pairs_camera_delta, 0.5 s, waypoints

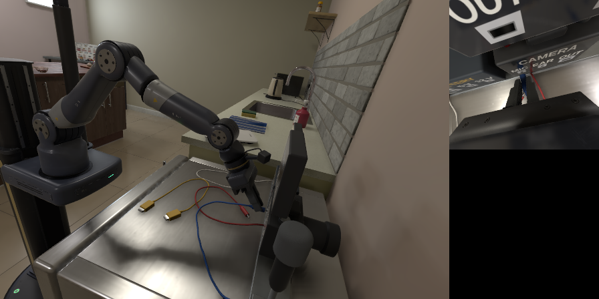R 93 155 578, 43 88 20, -30 35 -89, 12. Base. Camera 1386, 15 -91 -40

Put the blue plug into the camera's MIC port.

position x=+13 y=+3 z=-3 rotation rx=-0.1 ry=+0.1 rz=-0.1 grip=-11 | base forward=+0 left=+0 turn_left=+0.0
